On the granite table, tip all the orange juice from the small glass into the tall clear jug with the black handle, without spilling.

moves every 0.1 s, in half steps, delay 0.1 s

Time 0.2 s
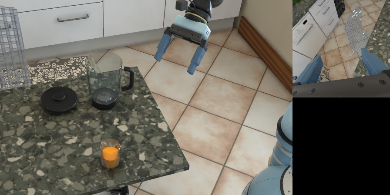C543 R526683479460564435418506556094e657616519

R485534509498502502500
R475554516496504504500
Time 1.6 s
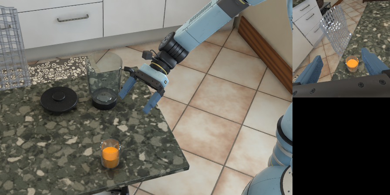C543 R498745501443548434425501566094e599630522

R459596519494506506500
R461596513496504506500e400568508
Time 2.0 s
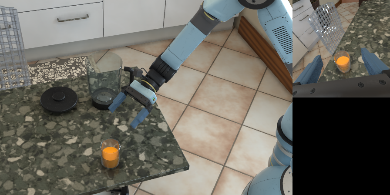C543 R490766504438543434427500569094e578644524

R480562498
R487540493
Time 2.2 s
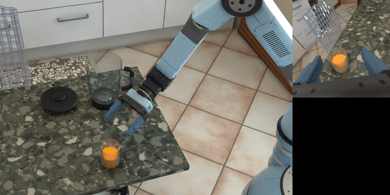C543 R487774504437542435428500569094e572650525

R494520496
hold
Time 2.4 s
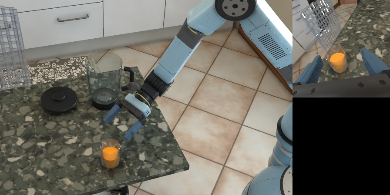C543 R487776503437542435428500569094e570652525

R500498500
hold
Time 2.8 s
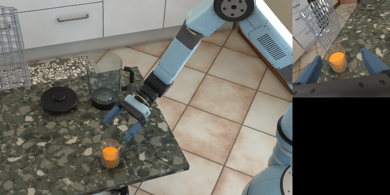C543 R487777503437542435428500569094e570652525

hold
R500496498
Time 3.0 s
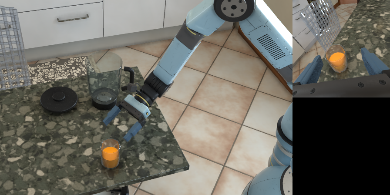C543 R487777503437542435428500569094e570652525

hold
hold
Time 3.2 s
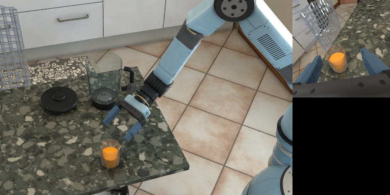C543 R487776503437542435428500569094e570652525

hold
R500506494
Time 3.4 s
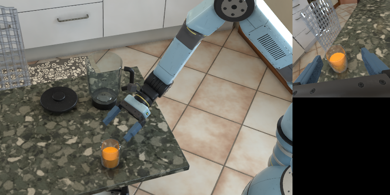C543 R487776503437542435428500569094e570652525

R499520488
R496540474
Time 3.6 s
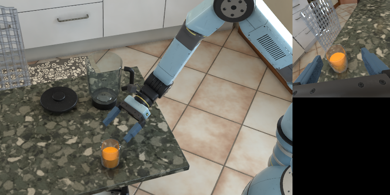C543 R486778502437542435428500569094e568653524

R491556465
R485566457e452552474
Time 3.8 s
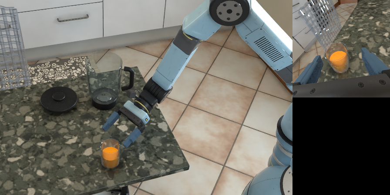C543 R485785498437542435428500569094e564657523

R478568454
R477558456
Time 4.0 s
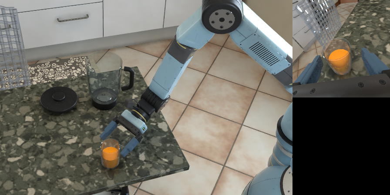C543 R483792493437542435428500569094e559664520

R477540468
R484522479
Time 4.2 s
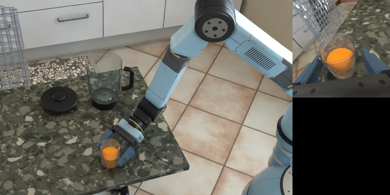C543 R481797489437542435428500569094e556668518

R489512491
R496504496
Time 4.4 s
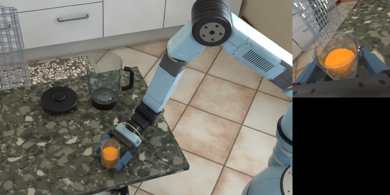C543 R479799488437542435428500569094e555670518

hold
hold
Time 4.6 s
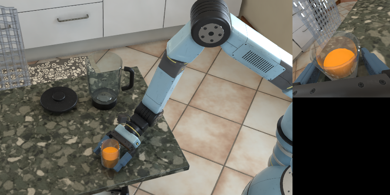C543 R479799488437542435428500569094e554670518

R500496500500500500460
R500496500500500500460
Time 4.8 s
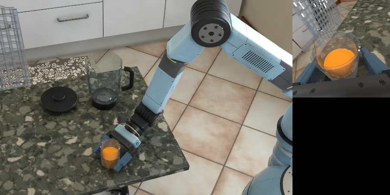C543 R479799488437542435428500569094e554670518

R500498500500500500460
hold
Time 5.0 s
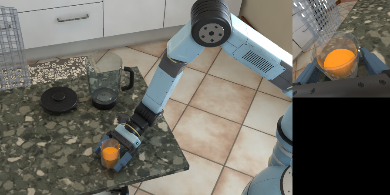C543 R479799488437542435428500569086e554670518

R500498498500500500460
R500498498500500500460
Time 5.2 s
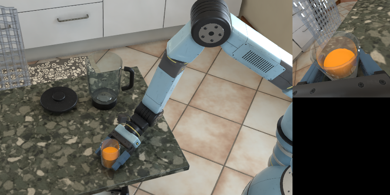C543 R479799488437542435428500569071e554670518

R500498500500500500490
R500498500500500500490
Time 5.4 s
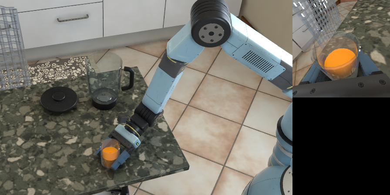C543 R479799488437542435428500569070e554670518

R500498500500500500490
hold
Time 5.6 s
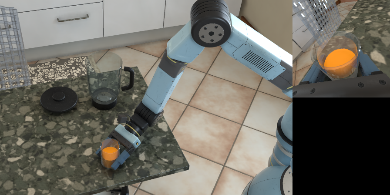C543 R479799488437542435428500569070e554670518

hold
hold
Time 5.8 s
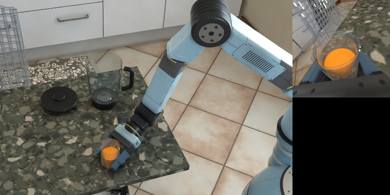C543 R479799488437542435428500569070e554670518

hold
R500488500
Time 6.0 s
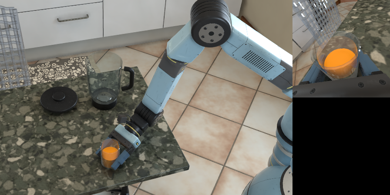C543 R479799488437542435428500569070e554670518

R500474502
R500450506500504500500
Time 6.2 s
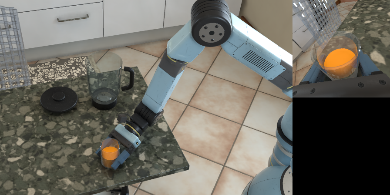C543 R479797488437542435428500569070e556668518

R499430512500508500500e540448497
R498408522498516498500e556432496
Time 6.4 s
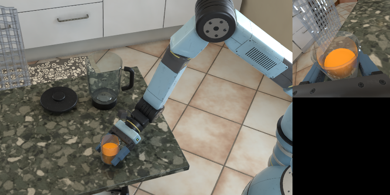C543 R479790489435542437430500572070e560663518

R494396531496522498500e568424501
R495392542494530498500e574424502
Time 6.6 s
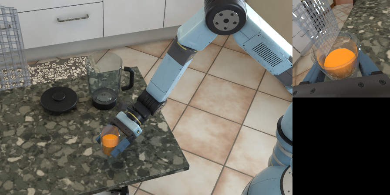C543 R479779493431542441436502577070e567654518

R492394553492534497500e576428502
R493398563492536497500
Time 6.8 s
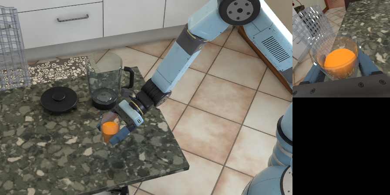C543 R478768498424541449447505584070e575646518

R494406573494536496500
R494416581494536496500
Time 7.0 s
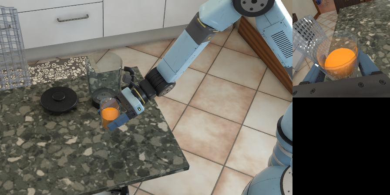C543 R477758506419541459458508591070e583640519

R493424591494536496500
R492436599494536496500
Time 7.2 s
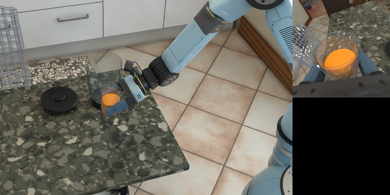C543 R476750516414541469471511595070e590635520

R492448605494536496500
R494464601494532498500
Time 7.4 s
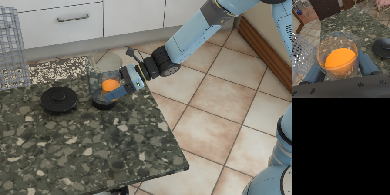C543 R475745527411542480484514598070e595633522

R495476589494528498500
R495486563496520498500
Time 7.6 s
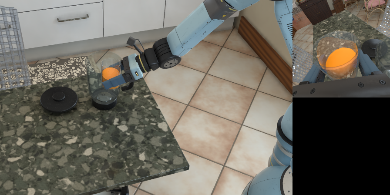C543 R475742537410542488494516598070e596632523

R497492540498512498500
R499496518500506500500
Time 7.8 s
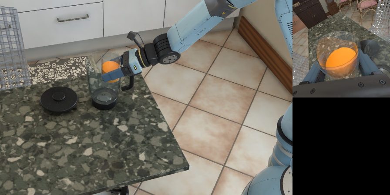C543 R474741541410542492499517598070e596632524

hold
hold
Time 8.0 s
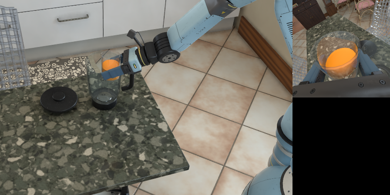C543 R474741542410542493500517599070e596632524

hold
R500496502496502500500
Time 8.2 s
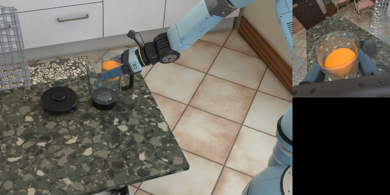C543 R474742542410542493500517599070e596632524

R496494504492504499500
R491492509484508499500
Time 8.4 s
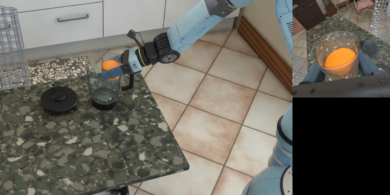C543 R474741543410542493502520598070e596632525

R485492511478510498500e495504508
R479492516472512498500
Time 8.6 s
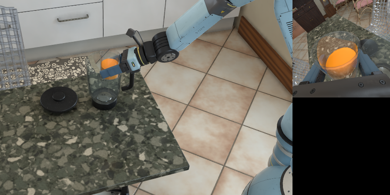C543 R473741544410542493506528596070e596632526

R475490516468514498500
R475492518466516497500
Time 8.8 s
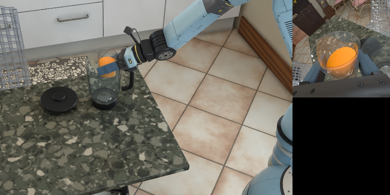C543 R470740546410542492511539591070e594633528

R475494520468516496500
R481496519468516498500
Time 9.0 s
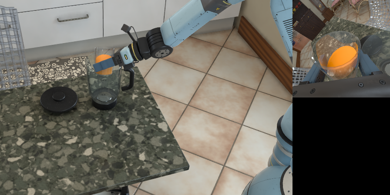C543 R467740548410543493517550585070e593634531

R487494519468516498500
R491492517470514500500
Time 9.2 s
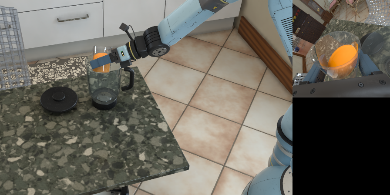C543 R466740550410542493522560577070e593635533

R493494513470512500500
R494496506470512500500
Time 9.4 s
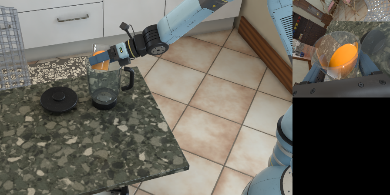C543 R465740551409541493525568569070e593635536

R494496504472512502500
R494496502474512502500
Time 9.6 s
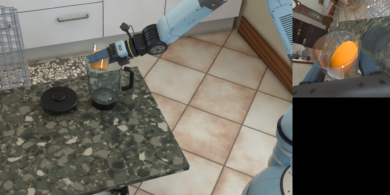C543 R464739552409540492528575560070e592636538

R494496500474512502500
R496496500474512502500
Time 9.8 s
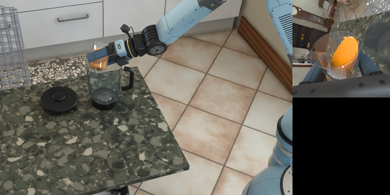C543 R463739552408539493530581550070e592636539

R496496498472510502500
R496496498472510502500
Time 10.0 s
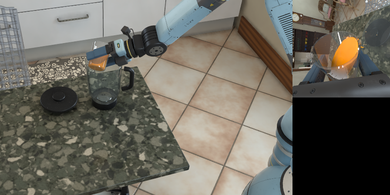C543 R463739552407537492531586541070e592637541

R494498502474510500500
R494498500474510500500
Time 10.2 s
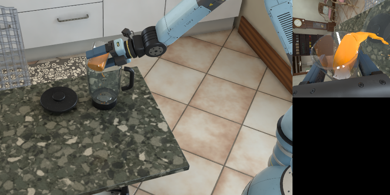C543 R462739552407536492532590530070e592637542

R496496502472510502500
R496496500472510502500
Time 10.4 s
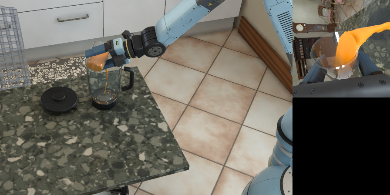C543 R461739552407535492533592520070e591638544

R496496504472510502500
R496496506474510502500
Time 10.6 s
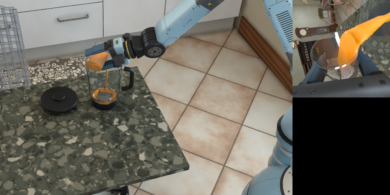C543 R461739553406533492533594508070e591638546

R499494508474510502500
R499494510472510502500
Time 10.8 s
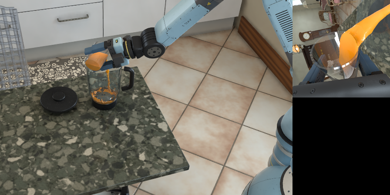C543 R461739554406532493532595498070e591639548

R499494510470508502500
R499494512470508502500
